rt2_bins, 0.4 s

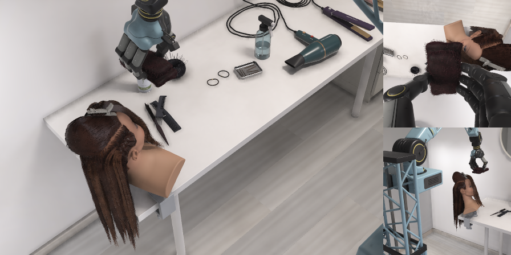R 930 81 1237, 26 0 -97, 0 100 0, 61, tips 0 -46 176, 30 35 178, 0 38 178, -30 34 177. Camera 25 647 2094, 54 -42 -73, -66 -75 -6

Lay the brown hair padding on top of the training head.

0 129 159 137 128 128 128 178 128 128 128 128 128 128 128 128 128 128 128 128
